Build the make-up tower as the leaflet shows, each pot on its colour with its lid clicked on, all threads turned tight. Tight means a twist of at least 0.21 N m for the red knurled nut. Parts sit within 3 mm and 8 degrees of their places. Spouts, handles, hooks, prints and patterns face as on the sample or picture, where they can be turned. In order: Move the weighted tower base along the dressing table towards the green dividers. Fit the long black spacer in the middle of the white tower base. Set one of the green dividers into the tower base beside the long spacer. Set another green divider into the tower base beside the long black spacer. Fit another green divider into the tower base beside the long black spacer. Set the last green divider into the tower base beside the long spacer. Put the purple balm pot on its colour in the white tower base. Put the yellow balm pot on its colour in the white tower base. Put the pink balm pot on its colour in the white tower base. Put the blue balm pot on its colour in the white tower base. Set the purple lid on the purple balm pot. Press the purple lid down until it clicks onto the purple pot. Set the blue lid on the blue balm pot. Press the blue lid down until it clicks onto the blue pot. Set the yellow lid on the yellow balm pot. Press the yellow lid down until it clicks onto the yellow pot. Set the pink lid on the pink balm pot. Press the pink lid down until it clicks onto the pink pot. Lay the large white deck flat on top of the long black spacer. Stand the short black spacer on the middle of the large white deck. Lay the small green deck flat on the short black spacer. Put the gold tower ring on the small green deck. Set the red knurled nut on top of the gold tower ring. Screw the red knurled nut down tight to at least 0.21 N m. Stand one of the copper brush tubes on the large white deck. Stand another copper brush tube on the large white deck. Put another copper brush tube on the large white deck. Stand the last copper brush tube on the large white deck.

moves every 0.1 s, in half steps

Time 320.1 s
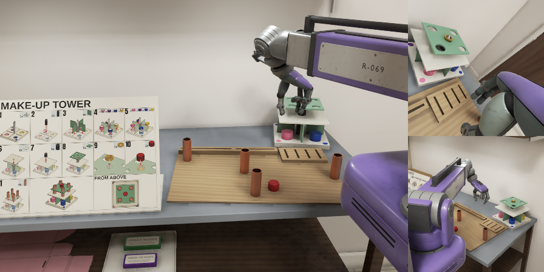C523 R564587500495600497593506535045t515516622i524576623m506576623r491531578l482532570e556536467

R450524383501524496500i500499500l500500501
R451540389501522496500t500507499i500496500m500497500r500500498l500500499
R452554395501520496500t500502500i501500500m500501500r499500500l500500501
R460574408499518496500t500502500i500501500m500501500r499500500
R468588426500516498500r500500501
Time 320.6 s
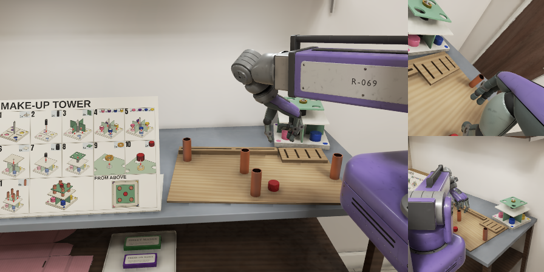C523 R552599473499600500598501517042t515518622i524575623m506575623r491531578l482532570e544546446

R477600447500512500500
R483600466500508500500
R492576483r500500499
R499548492
R502522498
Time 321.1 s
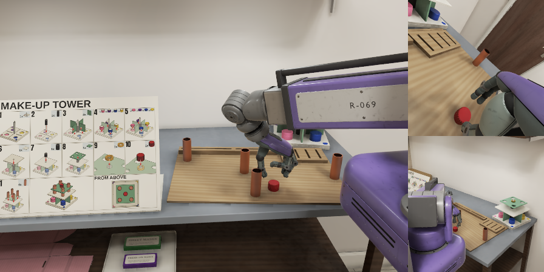C523 R548620465500600501599500511043t515519622i524576623m506576623r491531578l482532571e539563441

hold
hold
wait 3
R502500502
hold
hold
